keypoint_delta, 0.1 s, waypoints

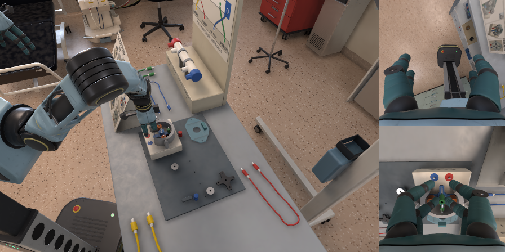R -168 726 572, 0 100 0, -37 0 93, 25, tips 19 -20 131, 19 21 131, -19 12 129, -19 -12 129. L -694 492 802, 0 100 0, 99 0 -16, 112, tips 19 66 131, 19 -66 131, -19 -66 131, -19 66 131. Base. Camera 848, 0 78 63, 100 0 0

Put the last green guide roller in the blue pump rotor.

R500506500498499502501500494m500488494r500512494 L501500500499500500499500500 B500500500
